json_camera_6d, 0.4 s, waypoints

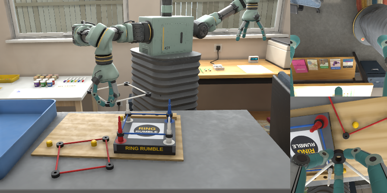R -136 20 961, 3 92 39, -74 -24 63, 20, tips 0 -18 146, 16 9 146, -15 9 146. L 580 -332 1461, 2 94 34, -88 17 -43, 142, tips 0 82 147, 71 -41 147, -71 -41 147. Base. Camera 528, -2 -94 -34
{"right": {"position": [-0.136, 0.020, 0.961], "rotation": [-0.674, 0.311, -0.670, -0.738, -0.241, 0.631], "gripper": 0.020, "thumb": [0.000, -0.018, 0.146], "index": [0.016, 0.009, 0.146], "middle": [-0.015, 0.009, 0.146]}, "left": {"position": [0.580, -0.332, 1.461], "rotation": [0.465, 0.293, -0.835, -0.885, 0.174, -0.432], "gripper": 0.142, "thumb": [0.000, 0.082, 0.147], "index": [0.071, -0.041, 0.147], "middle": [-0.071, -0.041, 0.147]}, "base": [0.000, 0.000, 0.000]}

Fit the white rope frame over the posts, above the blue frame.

{"right": {"position": [-0.114, 0.026, 0.936], "rotation": [-0.877, 0.223, -0.425, -0.478, -0.318, 0.819], "gripper": 0.005, "thumb": [0.000, -0.003, 0.139], "index": [-0.002, -0.002, 0.135], "middle": [0.004, -0.003, 0.134]}, "left": {"position": [0.580, -0.332, 1.461], "rotation": [0.465, 0.295, -0.835, -0.885, 0.172, -0.432], "gripper": 0.142, "thumb": [0.000, 0.082, 0.147], "index": [0.071, -0.041, 0.147], "middle": [-0.071, -0.041, 0.147]}, "base": [0.000, 0.000, 0.000]}
